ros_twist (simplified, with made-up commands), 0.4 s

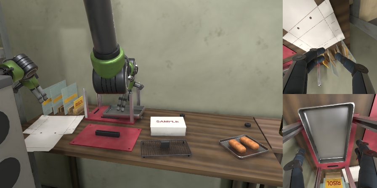R 632 -92 77, 0 19 -98, -100 0 0, 126, tips 0 -75 146, 12 74 147, -12 74 147. L 436 269 154, 46 4 -89, 40 88 24, 26, tips 0 22 146, 12 -21 147, -12 -21 147. Base. Camera -353 -436 488, 92 24 -33, 24 -97 -2

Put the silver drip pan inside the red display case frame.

right_twist: {linear: {x: -0.001, y: 0.012, z: -0.069}, angular: {x: 0.00, y: 0.00, z: 0.00}}
right_gripper: {position: 0.126}
right_thumb: {thumb_x: 0.000, thumb_y: 0.010, thumb_z: 0.000}
right_index: {index_x: 0.000, index_y: -0.012, index_z: 0.000}
right_middle: {middle_x: 0.000, middle_y: -0.010, middle_z: 0.000}
left_twist: {linear: {x: 0.000, y: 0.000, z: 0.000}, angular: {x: 0.00, y: 0.00, z: 0.00}}
left_gripper: {position: 0.026}
left_thumb: {thumb_x: 0.000, thumb_y: 0.000, thumb_z: 0.000}
left_index: {index_x: 0.000, index_y: 0.000, index_z: 0.000}
left_middle: {middle_x: 0.000, middle_y: 0.000, middle_z: 0.000}
cmd_vel: {linear: {x: 0.000, y: 0.000}, angular: {z: 0.000}}
